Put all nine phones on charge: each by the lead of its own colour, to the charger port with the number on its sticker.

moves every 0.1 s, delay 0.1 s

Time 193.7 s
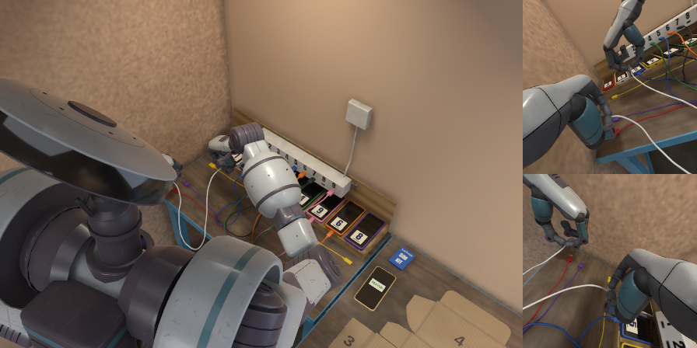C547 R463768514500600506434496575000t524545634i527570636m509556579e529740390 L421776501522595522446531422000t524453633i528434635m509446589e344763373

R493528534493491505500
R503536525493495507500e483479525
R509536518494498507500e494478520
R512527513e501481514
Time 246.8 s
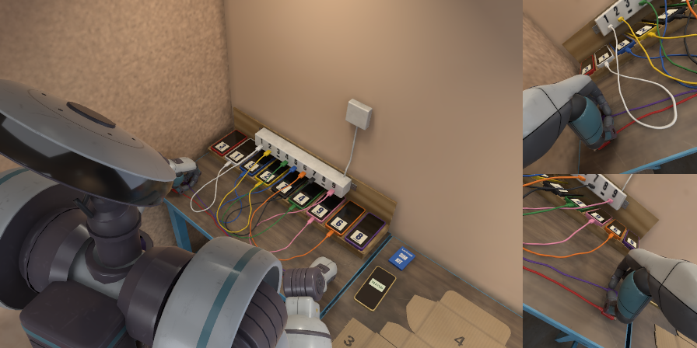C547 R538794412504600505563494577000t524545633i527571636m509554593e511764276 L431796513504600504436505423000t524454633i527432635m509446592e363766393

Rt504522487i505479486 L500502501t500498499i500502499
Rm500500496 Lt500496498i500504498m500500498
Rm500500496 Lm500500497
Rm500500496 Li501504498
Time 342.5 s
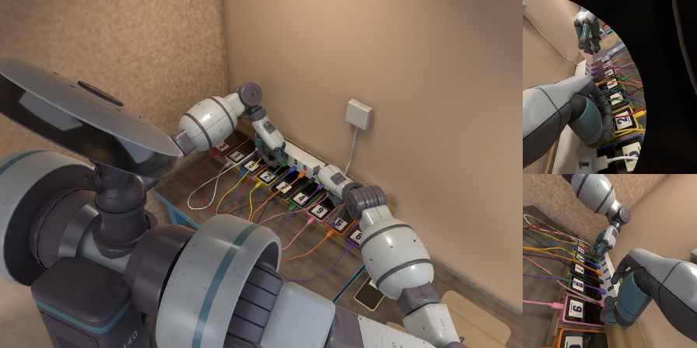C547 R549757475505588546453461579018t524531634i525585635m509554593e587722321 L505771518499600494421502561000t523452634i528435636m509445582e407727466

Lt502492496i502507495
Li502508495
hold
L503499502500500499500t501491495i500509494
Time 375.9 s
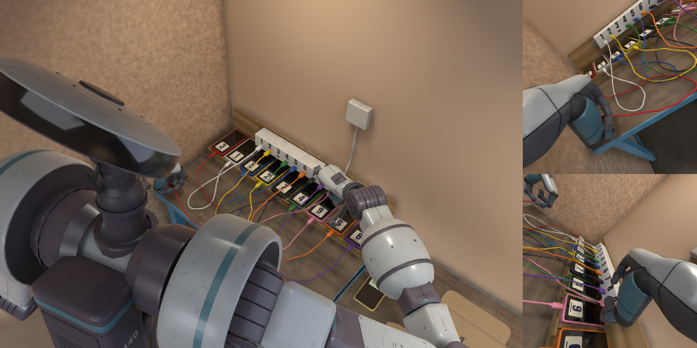C547 R549757475505588546453461579018t524531634i525585635m509554593e587722320 L421781498505600504429506430000t524453632i528434635m509446588e337759390

L498487498
hold
hold
Lm500500499
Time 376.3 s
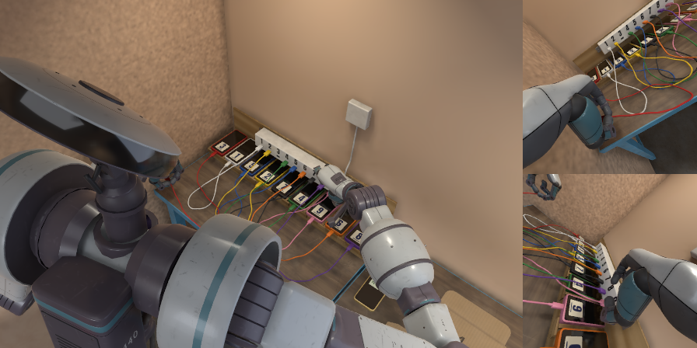C547 R549757475505589546453461579018t524531634i525585635m509554593e587722320 L420774497505600503429506429000t524453632i528434635m509446586e335757392

hold
hold
L501487497
L506476495501501499500e502500506
L524477496501503496500e513504510
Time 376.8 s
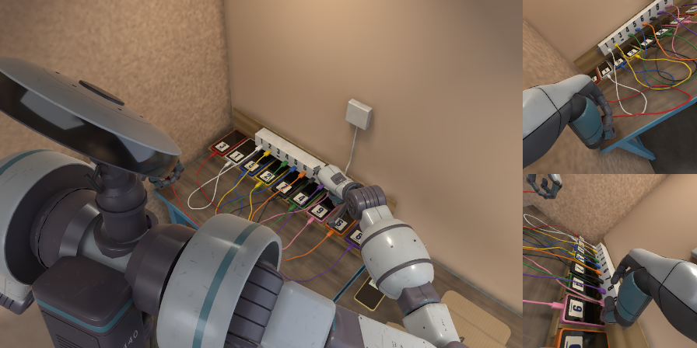C547 R549757475505589546453461579018t524531634i525585635m509554593e587722320 L420770497505600504429506430000t524453632i528434635m509446586e335757393

L543488498500505494500e524509515
L553493501501507493500e529510518
L555496502501507493500e531511516
L555494503501507492500e532509517
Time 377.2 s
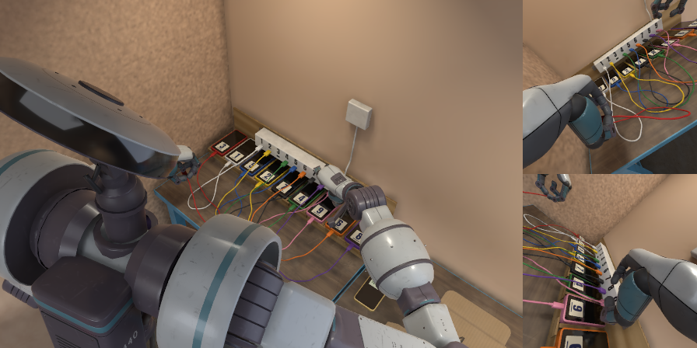C547 R549757475505589546453462579018t524531634i525585635m509554593e587722320 L438765496513599504424513436000t524453632i528434635m509446586e343760398

L554494503501508493500e532507518
L549496503502512495500m500500501e526503522
L544497505504516497500e519498528
L536499507504519498500e514494531
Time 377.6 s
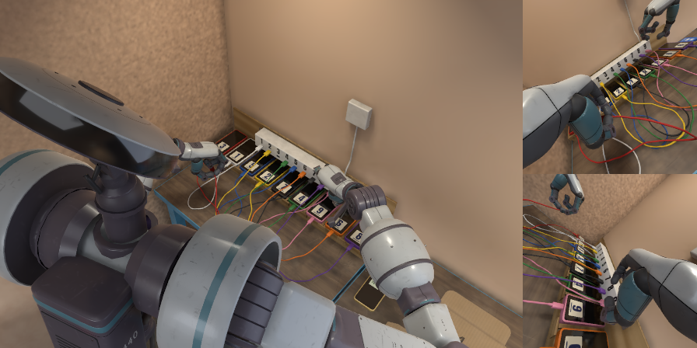C547 R549757475505589546453461579018t524531634i525585635m509554593e587722321 L461763497522598504417520448000t524453632i528434635m509446586e356762407

L530499508504519500500m500500501
L524499507505519501500
L521500507505519501500m500500501
L518500507504519502500
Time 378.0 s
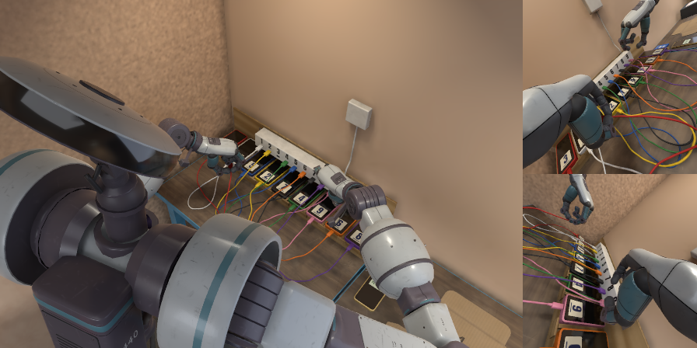C547 R549757475505589546453462579018t524531634i525585635m509554593e587722321 L474762500522597505406522475000t524453632i528434635m509446587e362759421

L517499507504518502500
L517500507504518502500
L517501507504518503500
L516500507505518503500
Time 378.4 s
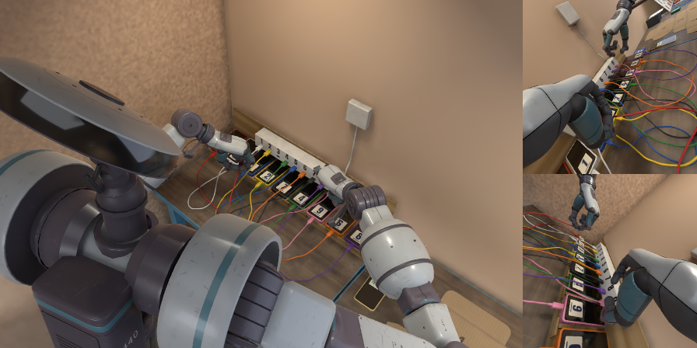C547 R549757475505589546453462579018t524531634i525585635m509554593e587722321 L481763503520598505402519503000t524453632i528434635m509446587e366754433

L516499507505519503500e520487524
L516500507504519503500
L517500507504518503500
L516502507504518504500
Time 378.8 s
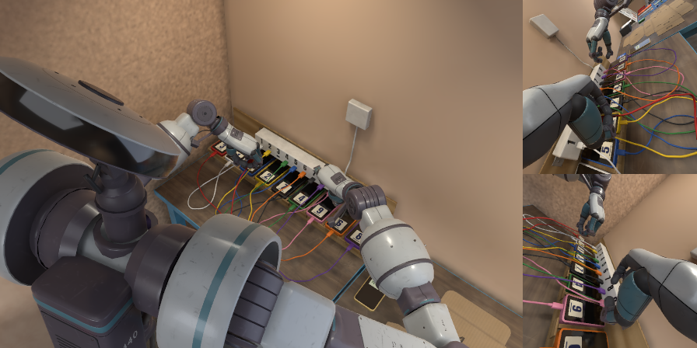C547 R549757475506588546453461579018t524531634i525585635m509554593e587722321 L488762506517598507406514531000t524453632i528434635m509446587e374748444

L517501508504518504500
L519502510503518504500
L520507512502517505500
L521514516498513507500
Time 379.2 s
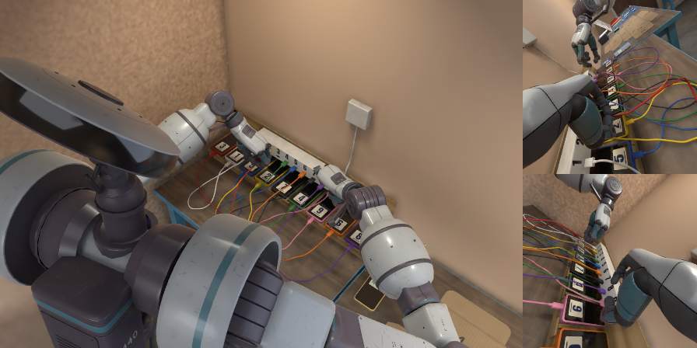C547 R549757475506589546453462579018t524531634i525585635m509554593e587722321 L496764510514599509417506556000t524453632i528434635m509446587e385741454

L522519518494507508500
L518517516495503506500
L512510512498501503500
L505504506
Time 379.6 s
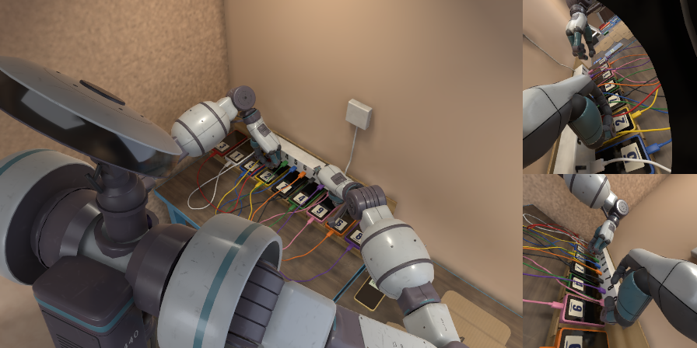C547 R549757475505589546453462579018t524531634i525585635m509554593e587722320 L504771517505600501423503564000t524453632i528434635m509446587e401732462

hold
hold
Lm500500499
hold
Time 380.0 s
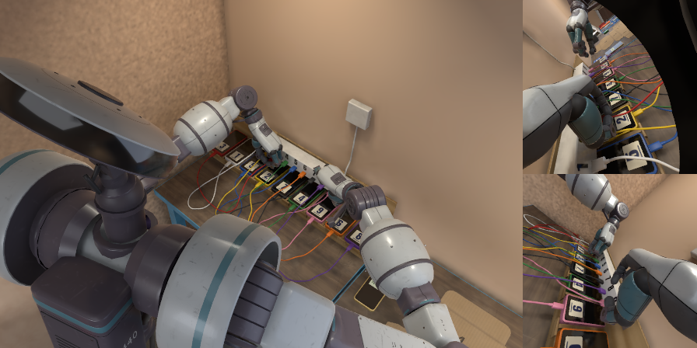C547 R549757475505588546453461579018t524531634i525585635m509554593e587722320 L504771517505600502423502564000t524453632i528434635m509446587e403731463

hold
Lm500500499
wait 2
L501499501499499503500
L502498502498499506500
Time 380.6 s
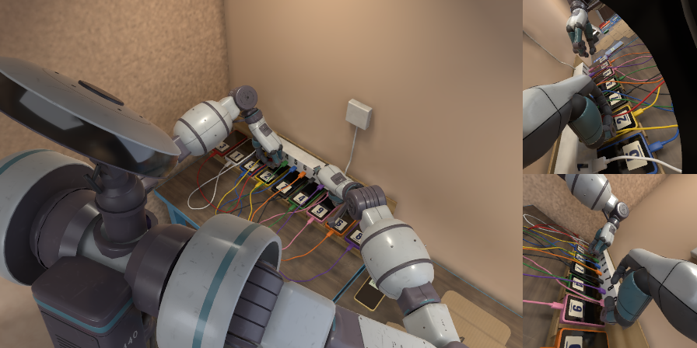C547 R549757475505589546453461579018t524531634i525585635m509554593e587722320 L504771517505600502423502564000t524453632i528434635m509446586e403731463

L503497502498499506500
L502498501498500506500
hold
L501498501499500501500
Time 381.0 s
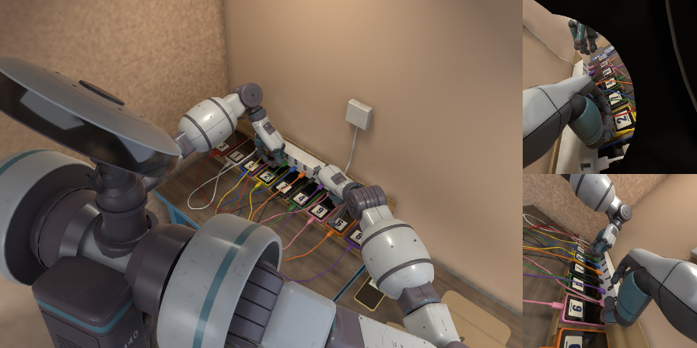C547 R549757475505589546453461579018t524531634i525585635m509554593e587722321 L505771518496600499422498563000t524453632i528434635m509446586e407728465

hold
hold
L500500499
hold
hold
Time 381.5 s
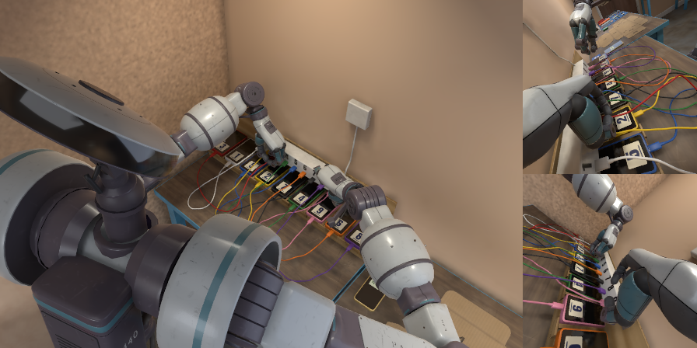C547 R549757475505589546453461579018t524531634i525585635m509554593e587722320 L505770518495600498422498563000t524453632i528434635m509446586e408727466

hold
L500501500
L501501499
hold
L501500500
L501501501
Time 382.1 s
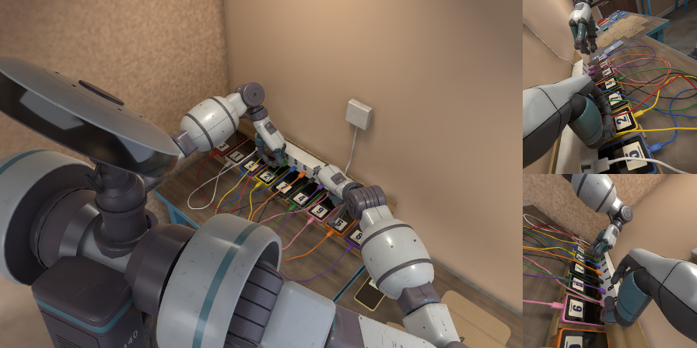C547 R549757475505589546453461579018t524531634i525585635m509554593e587722320 L505771518495600498422498563000t524453632i528434635m509446586e408728466

hold
L501500500
hold
L500499501
L500499501
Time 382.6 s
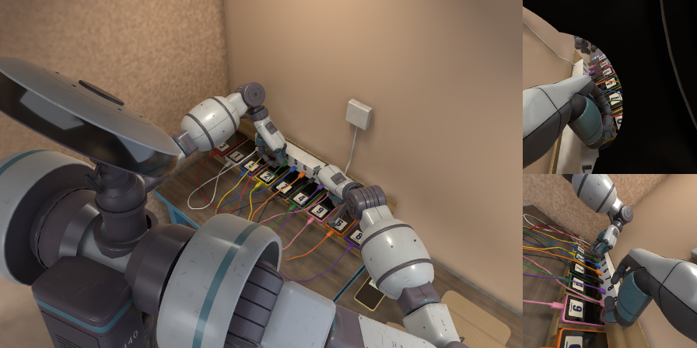C547 R549757475505589546453461579018t524531634i525585635m509554593e587722320 L505771518495600498422498563000t524453632i528434635m509446586e408727466

hold
L501501501
hold
hold
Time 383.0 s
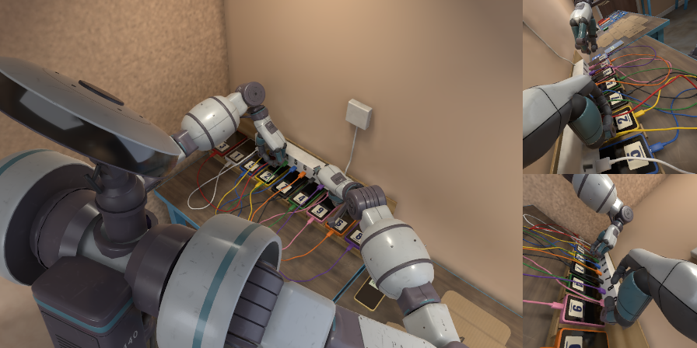C547 R549757475505589546453461579018t524531634i525585635m509554593e587722320 L505771518495600498422498563000t524453632i528434635m509446586e409727466

L502500501
L502500502
hold
L502499502t500497499m500500501
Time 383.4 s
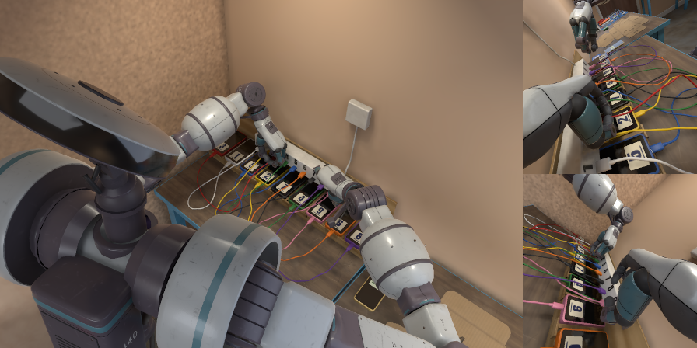C547 R549757475505588546453461579018t524531634i525585635m509554593e587722320 L506771518495600498422498563000t525453632i528434635m509446586e409727466

Lt500496499i501504498
hold
Lt500495498i501505497m500500499
Li500506497
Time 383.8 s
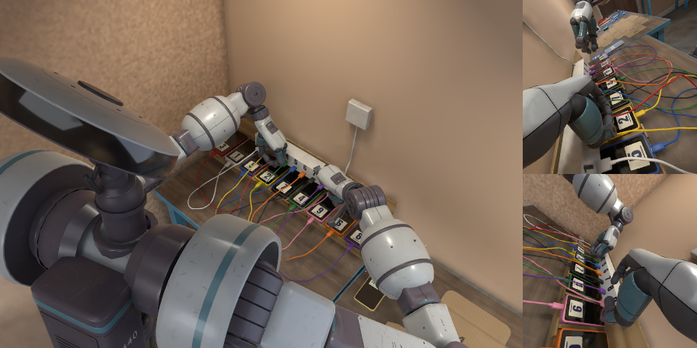C547 R549757475505588546453461579018t524531634i525585635m509554593e587722320 L506771518495600498422498563000t526452633i528434636m509446587e409727466

Lt499494497
Li501507496m500500499
Lt500493497i502508496
L502499503502500502500
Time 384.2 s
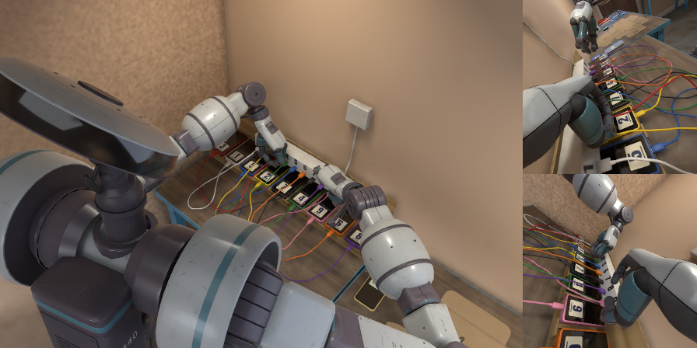C547 R549757475505588546453461579018t524531634i525585635m509554593e587722320 L506771518495600498422498563000t525452633i528434636m509446586e409727466

L502499503504501504500t500491496i501509495m500500499
L502499502504501504500
L502499503502501501500t500490495i501510494m500499498
L502499504498501497500
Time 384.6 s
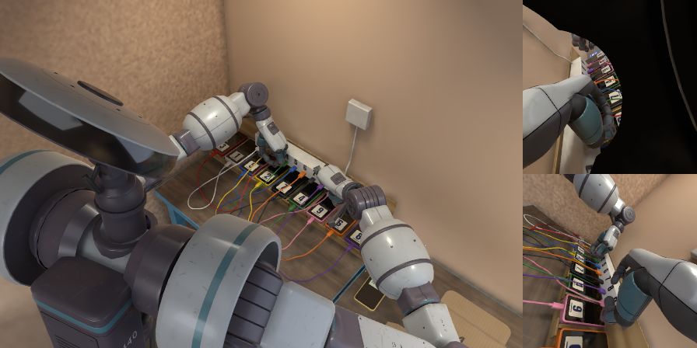C547 R549757475505588546453461579018t524531634i525585635m509554593e587722320 L506771518491600502423492563000t525453633i528435636m509446584e409726466

L502499504495501494500t500489494i502511493m500500498
L503499504495501495500
L503499504498501497500t501487494i503512493
L504499504501501500500
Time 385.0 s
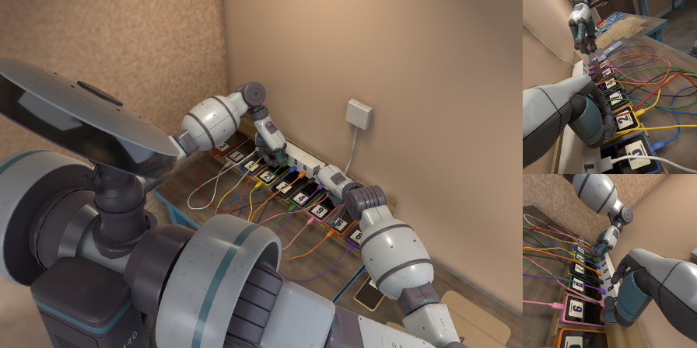C547 R549757475505588546453461579018t524531634i525585635m509554593e587722320 L506771518497600498424499565000t525453633i528435636m509445582e410727466

L504499505503501502500t501486493i503513492m500499498
hold
L504498504501500501500t501485492i503514491
Lt501484491i503515490m500500499
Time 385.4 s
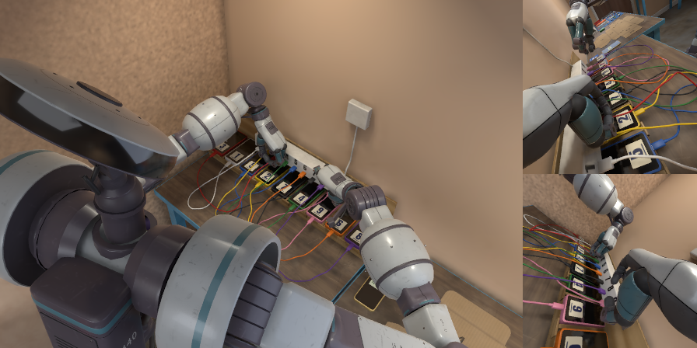C547 R549757475505588546453461579018t524531634i525585635m509554593e587722320 L506771519496600500425497566000t525452634i528435636m509445581e410726466

hold
hold
L504498504
hold
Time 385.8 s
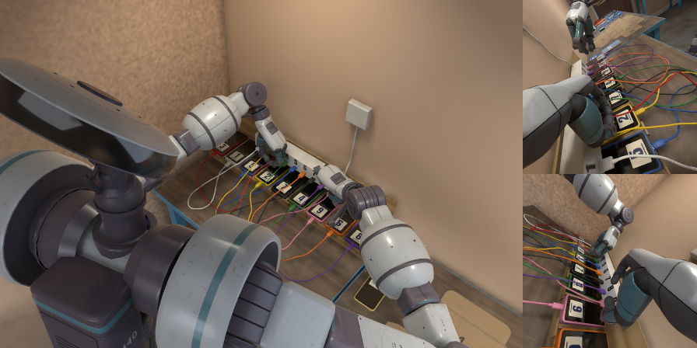C547 R549757475505588546453461579018t524531634i525585635m509554593e587722321 L506771519496600500425497566000t526452634i529435636m509445580e410726466

hold
L503499502500499500500
L501499501
L499499500499498501500
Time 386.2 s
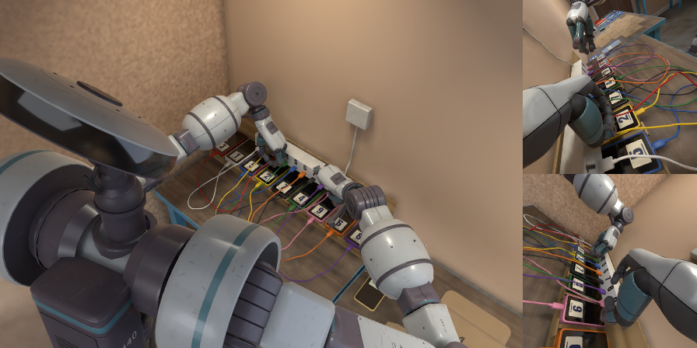C547 R549757475505588546453461579018t524531634i525585635m509554593e587722320 L506771519496600500424497565000t526452634i529435636m509445580e409726466

L498499498498497501500
L498500497497497501500
L498501497497498502500t501488493i502512492m500499498
Lt500492496i501508495
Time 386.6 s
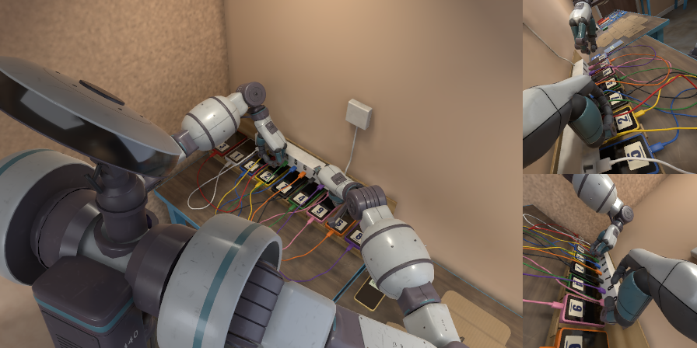C547 R549757475505589546453461579018t524531634i525585635m509554593e587722320 L505771518495600498422497563000t526452634i529435636m509445580e409727466

hold
hold
hold
hold
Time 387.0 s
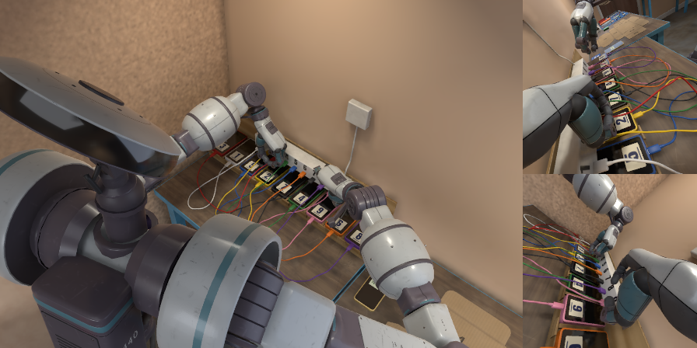C547 R549757475505589546453461579018t524531634i525585635m509554593e587722320 L505771517493600496422497562000t525452634i528435636m509444578e409727466

hold
hold
L499500501500500496500
L498501501499501494500
L499502502499501495500m500501501
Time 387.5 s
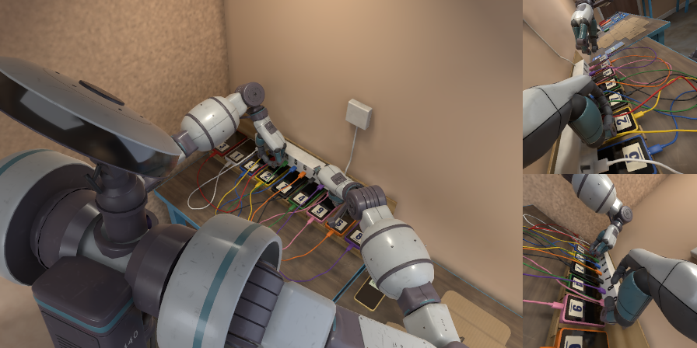C547 R549757475505589546453461579018t524531634i525585635m509554593e587722320 L505771518497600496422500562000t525452634i529435636m509444578e408727466

L502501502
L503501501
hold
L501499501
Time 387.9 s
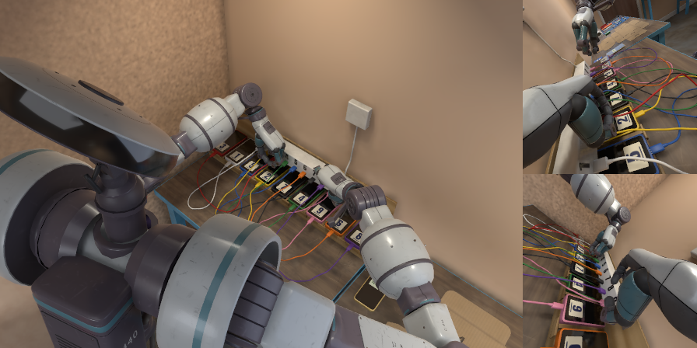C547 R549757475505589546453461579018t524531634i525585635m509554593e587722320 L506772518500600495422503563000t525452634i529435636m509445579e408728465

L500498502t500491495i501509494
L500497502t500492496i501508495
L500498501
hold
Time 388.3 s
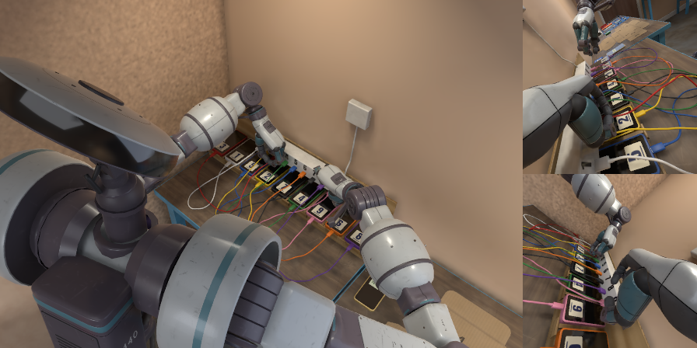C547 R549757475505589546453461579018t524531634i525585635m509554593e587722320 L506771519500600495422503563000t525452634i528435636m509445579e408728465

L501501500
L502502500
L502502500t500491496
L501500501
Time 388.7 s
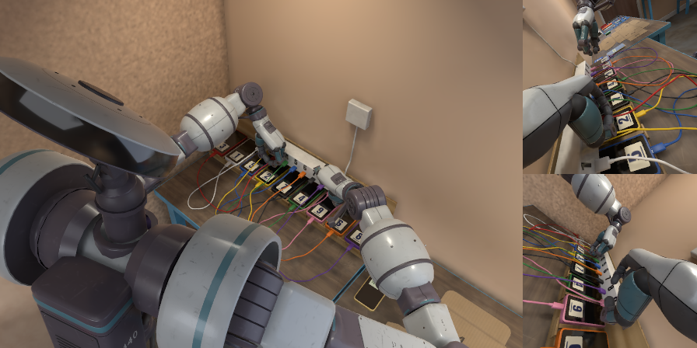C547 R549757475505589546453461579018t524531634i525585635m509554593e587722320 L506771519500600495422503563000t525452634i528435636m509445579e409728465

L501499502t500490495i501510494
L502499503t500488494i501511493
Lt501487493i503513492
L503499504t501485492i503514491
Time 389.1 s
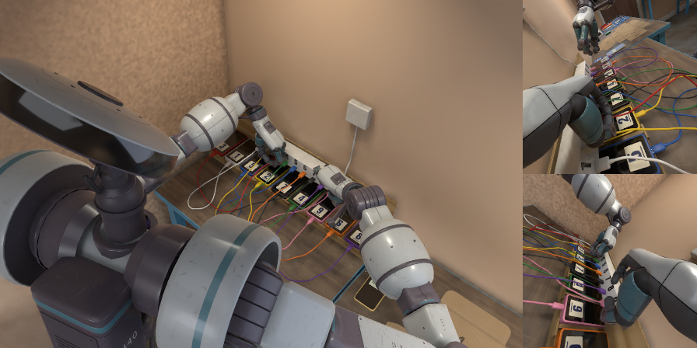C547 R549757475505588546453461579018t524531634i525585635m509554593e587722320 L506771518500600495422503563000t525452634i527435637m509445579e409728465

Lt502484491i504515490
hold
hold
L500499501
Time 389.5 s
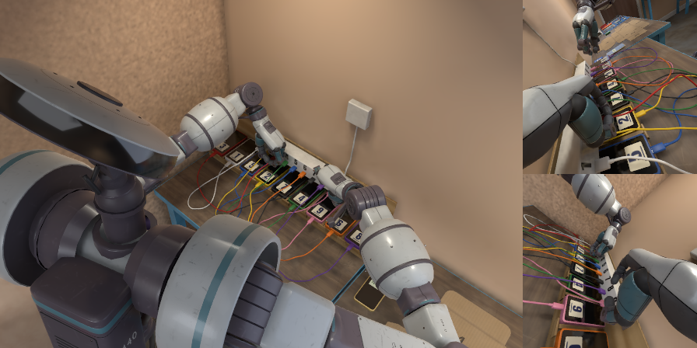C547 R549757475505588546453461579018t524531634i525585635m509554593e587722320 L506771519500600495422503563000t525452634i528435637m509445579e409727465

L499499499
L499501498
L499503497t501488493i503512492m500499499
Lt500492496i502509495
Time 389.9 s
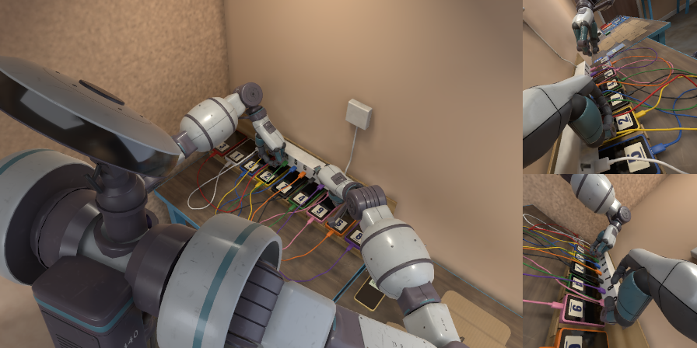C547 R549757475505589546453461579018t524531634i525585635m509554593e587722320 L506771518500600495422503563000t525452634i528435637m509445579e408728465

Li502508495
hold
hold
L500500500
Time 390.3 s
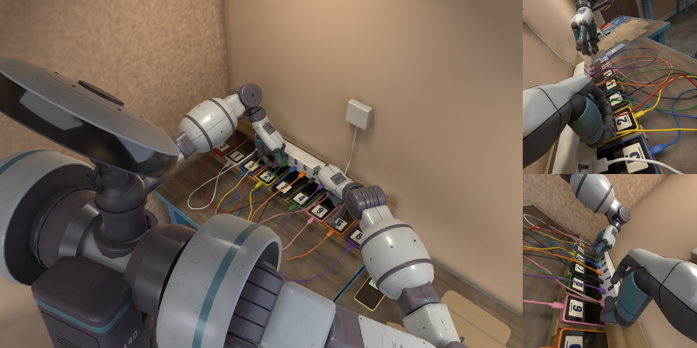C547 R549757475505589546453461579018t524531634i525585635m509554593e587722320 L505772518500600495422503563000t525452634i528435637m509444578e408728465

hold
hold
hold
hold
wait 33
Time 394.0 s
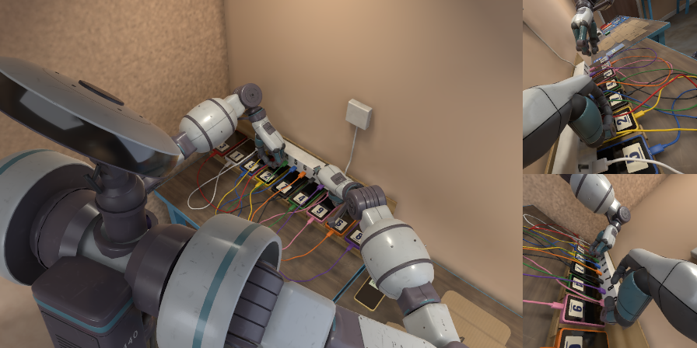C547 R549757475505589546453461579018t524531634i525585635m509554593e587722320 L505772518500600495422503563000t525452634i528435637m509444578e408728465

hold
hold
hold
hold
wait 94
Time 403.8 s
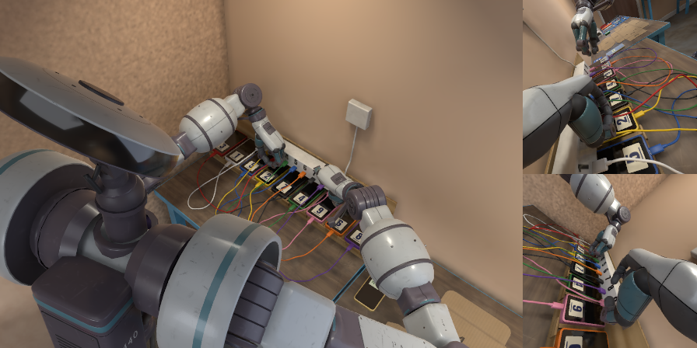C547 R549757475505589546453461579018t524531634i525585635m509554593e587722320 L505772518500600495422503563000t525452634i528435637m509444578e408728465

hold
hold
hold
hold
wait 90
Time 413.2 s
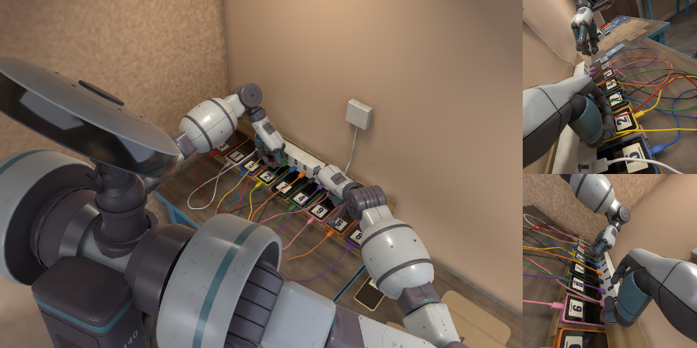C547 R549757475505589546453461579018t524531634i525585635m509554593e587722320 L505772518500600495422503563000t525452634i528435637m509444578e408728465

hold
hold
hold
hold
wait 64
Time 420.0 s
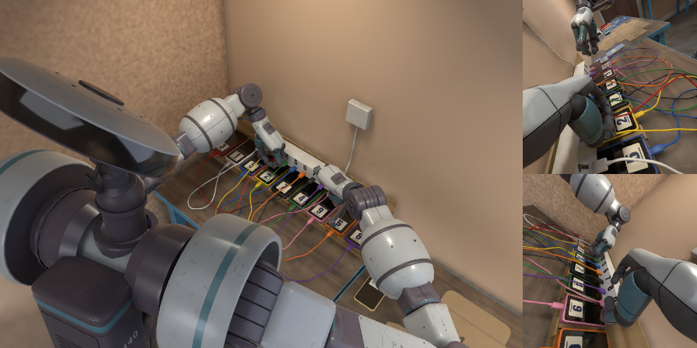C547 R549757475505589546453461579018t524531634i525585635m509554593e587722320 L505772518500600495422503563000t524452634i528435637m509444578e408728465

hold
hold
hold
hold
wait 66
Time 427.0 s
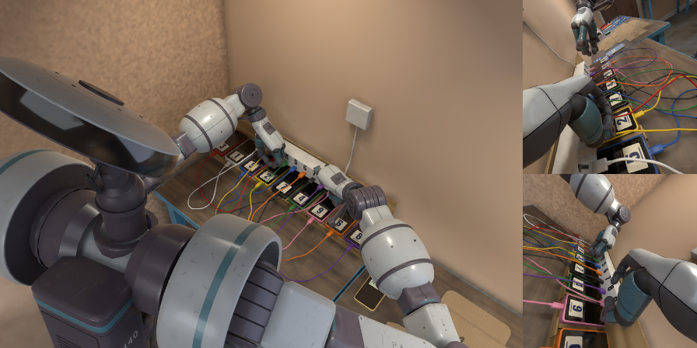C547 R549757475505589546453461579018t524531634i525585635m509554593e587722320 L505772518500600495422503563000t524452634i528435637m509444578e408728465

hold
hold
hold
hold
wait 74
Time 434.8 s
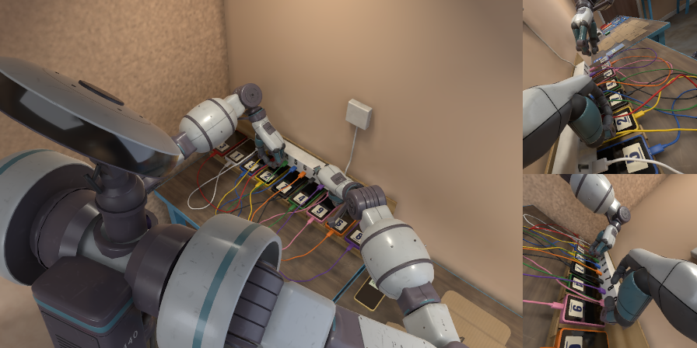C547 R549757475505589546453461579018t524531634i525585635m509554593e587722320 L505772518500600495422503563000t524452634i528435637m509444578e408728465

hold
hold
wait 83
L500499502
hold
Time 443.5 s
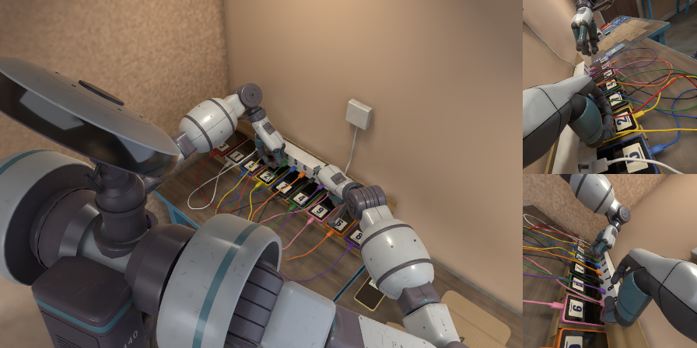C547 R549757475505589546453461579018t524531634i525585635m509554593e587722320 L505772518500600495422503563000t524452634i528435637m509444578e408728465

L501499502
hold
hold
hold
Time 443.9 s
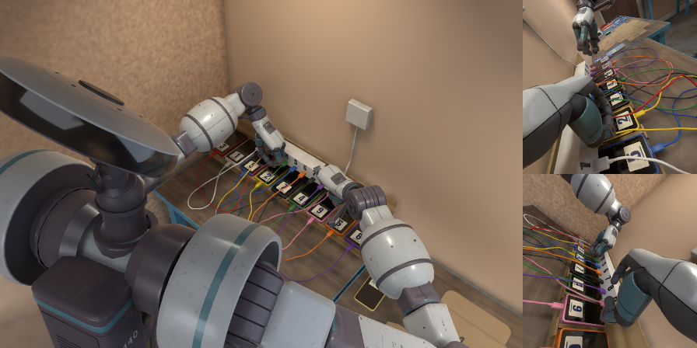C547 R549757475505589546453461579018t524531634i525585635m509554593e587722320 L506771518500600495422503563000t524452634i528435637m509444578e408728465

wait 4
L500500501
L501500502
L503500502
L503500503i501509494m500501501
L503500503t501490495i501510494
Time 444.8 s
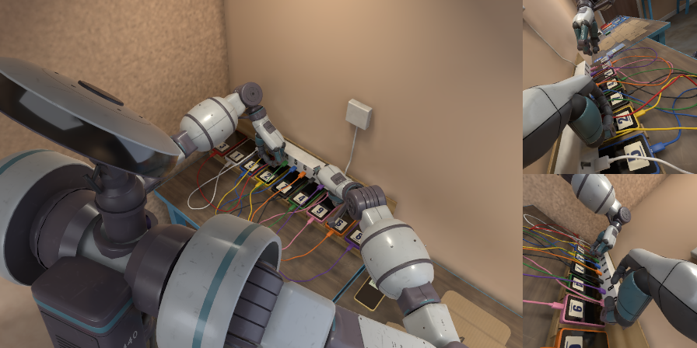C547 R549757475505589546453461579018t524531634i525585635m509554593e587722321 L506771519500600495422503563000t524452634i528435636m509444578e409728465

Lt502488494i502511493
Lt502487493i503513492
Lt502485492i502514491
Lt502484490i502516489
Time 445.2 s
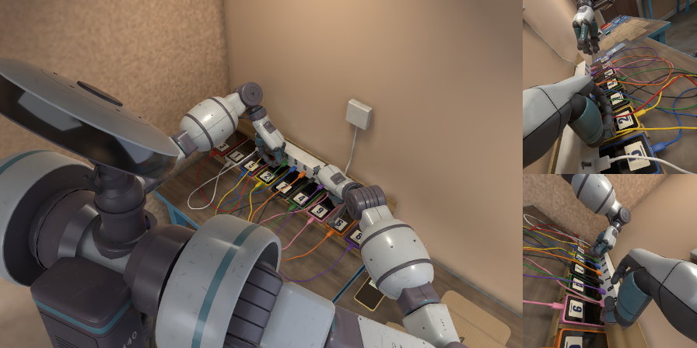C547 R549757475505588546453461579018t524531634i525585635m509554593e587722321 L506771519500600496422502563000t525452634i529435637m509445579e409727465

hold
hold
hold
hold
